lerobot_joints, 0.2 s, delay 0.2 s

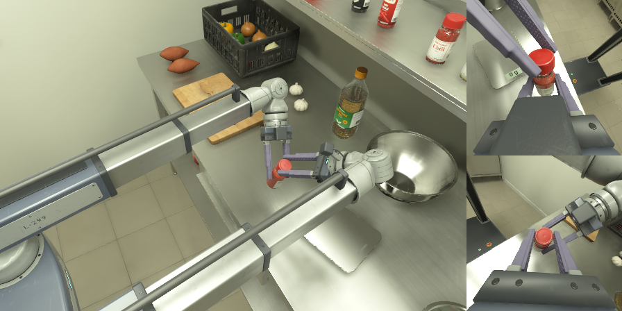R joints -6 190 212 59 -113 63, 735 94 205, -48 74 -48, 75 63 21, 38. L joints 7 182 170 39 -111 -101, 730 115 147, -28 -63 -72, -96 25 16, 42. Torso joints 731. Camera 348 -361 907, 30 59 -75, 88 -47 -2
{"right_j1.pos": -6.4, "right_j2.pos": 190.3, "right_j3.pos": 212.3, "right_j4.pos": 58.6, "right_j5.pos": -113.3, "right_j6.pos": 62.7, "right_grip.pos": 47, "left_j1.pos": 7.2, "left_j2.pos": 182.0, "left_j3.pos": 169.9, "left_j4.pos": 39.1, "left_j5.pos": -111.0, "left_j6.pos": -100.6, "left_grip.pos": 52, "t1.pos": 730.6}

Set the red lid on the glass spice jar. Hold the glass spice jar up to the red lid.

{"right_j1.pos": -6.5, "right_j2.pos": 190.2, "right_j3.pos": 212.2, "right_j4.pos": 57.8, "right_j5.pos": -113.1, "right_j6.pos": 62.6, "right_grip.pos": 36, "left_j1.pos": 7.0, "left_j2.pos": 181.8, "left_j3.pos": 169.7, "left_j4.pos": 38.5, "left_j5.pos": -110.7, "left_j6.pos": -101.2, "left_grip.pos": 45, "t1.pos": 730.7}
